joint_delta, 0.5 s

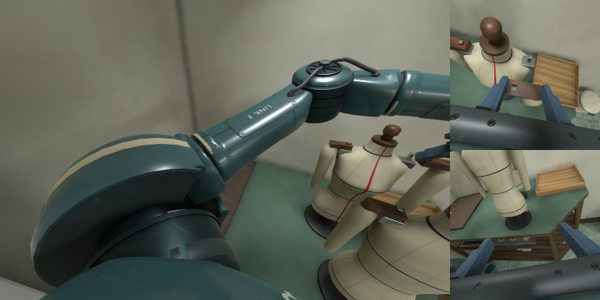R joints -23 21 45 126 -85 87 -52, 320 -315 977, 57 71 -42, 75 -66 -9, 110. L joints 107 6 -96 68 -115 99 96, 613 69 1155, 52 41 -75, 62 -79 0, 55. Torso joints 431. Base. Head 61 37. Camera 72 76 1373, 39 70 -60, 87 -49 0

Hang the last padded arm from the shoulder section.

L467446482277477406366490
